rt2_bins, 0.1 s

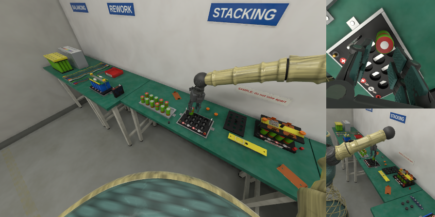R 724 -112 91, 0 0 -100, 24 -97 0, 39. Camera 131 13 644, 70 12 -70, 17 -99 0

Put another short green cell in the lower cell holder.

0 127 133 141 128 128 128 165
